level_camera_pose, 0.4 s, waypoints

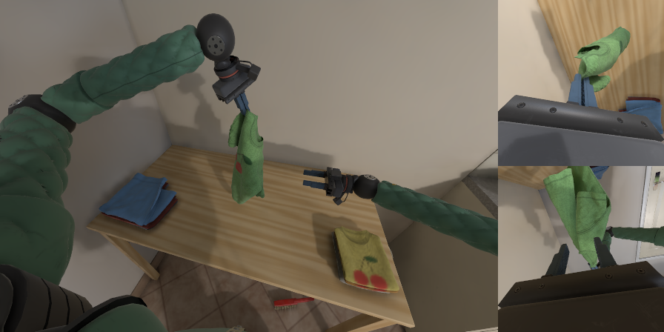R 222 479 478, -96 4 26, -26 0 -97, 48. L -13 236 542, 30 92 24, -70 39 -60, 2. Base. Camera 1556, 0 66 75, 100 0 0
R556620369404504526474500403048 L497559386530592524430539440002 B500500500

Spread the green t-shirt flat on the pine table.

R555620369 L497560386527595517413531461000
